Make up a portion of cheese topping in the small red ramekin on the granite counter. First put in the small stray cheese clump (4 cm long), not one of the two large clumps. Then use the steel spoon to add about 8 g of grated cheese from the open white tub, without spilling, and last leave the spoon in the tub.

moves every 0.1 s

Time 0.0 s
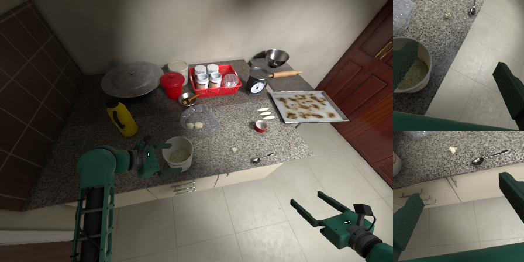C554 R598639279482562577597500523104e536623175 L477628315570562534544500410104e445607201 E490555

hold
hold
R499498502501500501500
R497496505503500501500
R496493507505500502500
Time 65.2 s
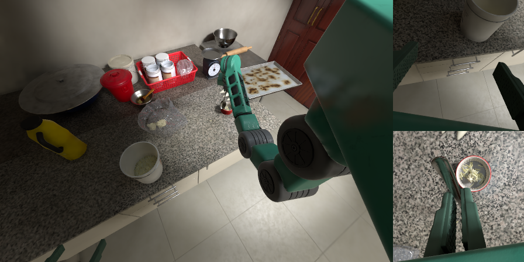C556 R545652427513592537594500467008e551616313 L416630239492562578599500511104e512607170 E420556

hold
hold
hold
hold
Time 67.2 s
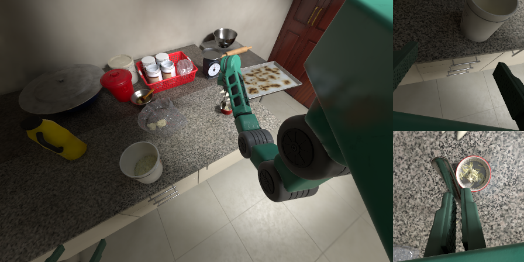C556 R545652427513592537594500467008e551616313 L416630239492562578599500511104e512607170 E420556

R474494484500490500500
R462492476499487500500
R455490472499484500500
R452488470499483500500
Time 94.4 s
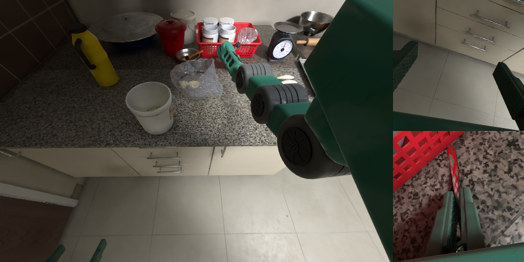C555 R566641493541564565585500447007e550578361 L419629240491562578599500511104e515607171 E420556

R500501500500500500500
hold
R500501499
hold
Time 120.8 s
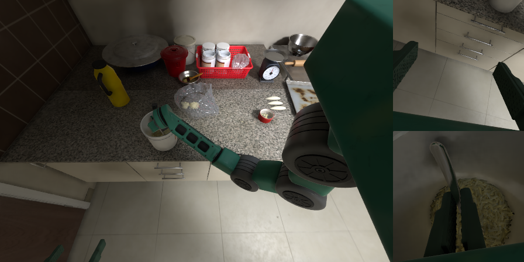C556 R443661370462583541574500568008e545627293 L418629242491562578599500511104e514606173 E420556

hold
hold
hold
hold
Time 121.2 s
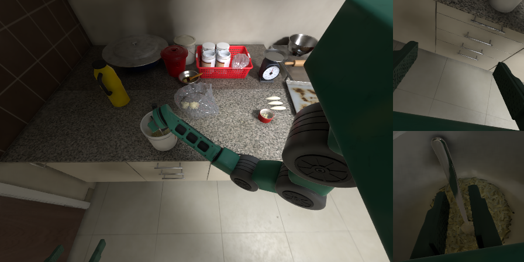C556 R443661370462583541574500568026e545627293 L418629242491562578599500511104e514606173 E420556

hold
hold
hold
R503490497
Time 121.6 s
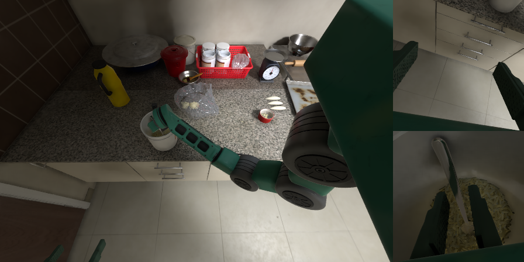C556 R443661370462583541574500568026e545626293 L418629242491562578599500511104e514606173 E420556

R507480492
R511469488
R513463486
R513458486499500499500
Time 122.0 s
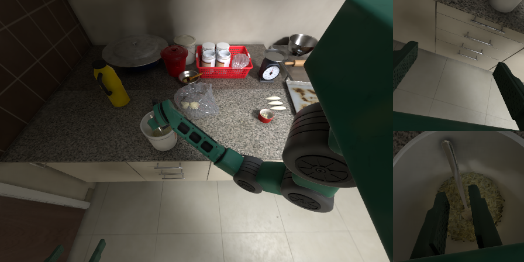C556 R447649365462583541574500568026e548625291 L418629242491562578599500511104e514606173 E420556

R512457487497500497540
R511456488496500496540
R510456488496500497540
R510461489497500497540
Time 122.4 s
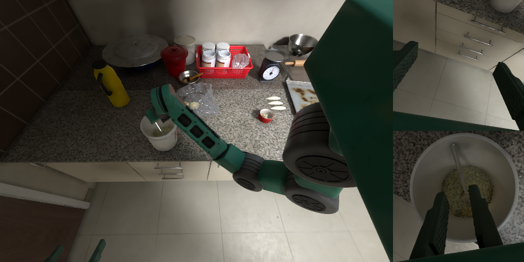C556 R452631360465586538574500568029e546621292 L418629242491562578599500511104e514606173 E420556

R509466490497500497540e493483504 Le500501500
R506475493
R504483496498500498500
R502493498
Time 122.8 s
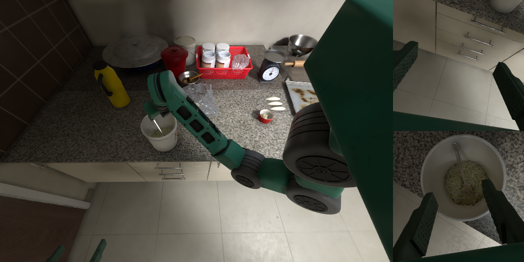C555 R454617355467588535573500568064e543613293 L417626240491562578599500512104e514603172 E420556

hold
R500500500
hold
hold
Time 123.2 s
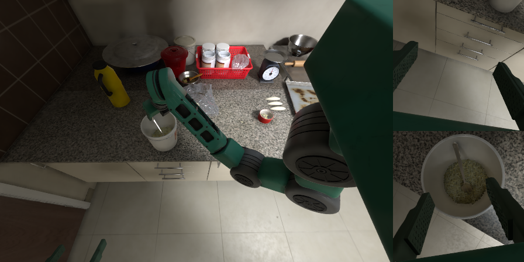C555 R454616355468588534573500568069e542612293 L417626240491562578599500512104e514603172 E420556

hold
hold
hold
hold
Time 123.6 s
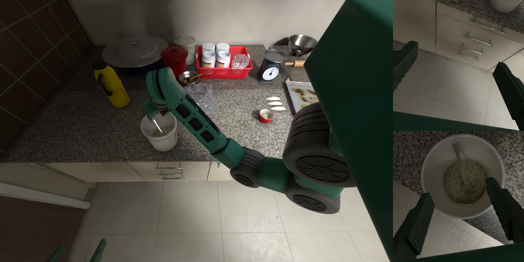C555 R454616355468588534573500568069e542612293 L417626240491562578599500512104e514603172 E420556

hold
hold
hold
hold
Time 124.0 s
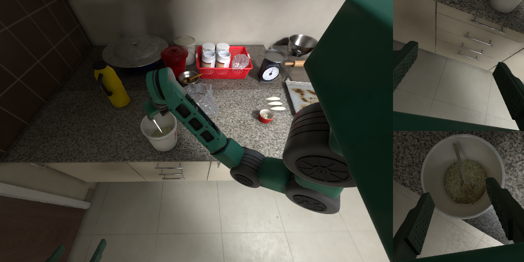C555 R454616355468588534573500568069e542612293 L417626240491562578599500512104e514603172 E420556

hold
hold
hold
hold
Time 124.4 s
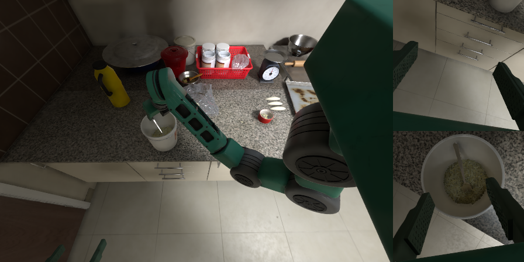C555 R454616355468588534573500568069e542612293 L417626240491562578599500512104e514603172 E420556

hold
hold
hold
hold
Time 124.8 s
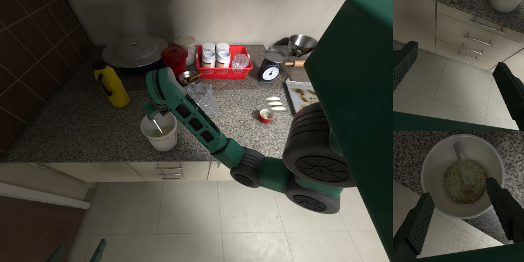C555 R454616355468588534573500568069e542612293 L417626240491562578599500512104e514603172 E420556

hold
hold
hold
hold
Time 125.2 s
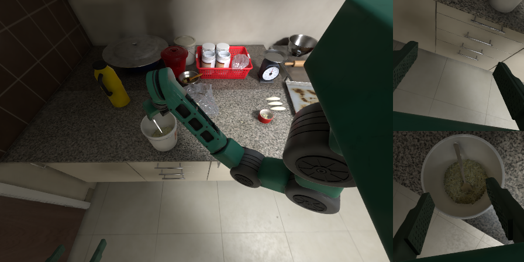C555 R454616355468588534573500568069e542612293 L417626240491562578599500512104e514603172 E420556

hold
hold
hold
hold
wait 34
done
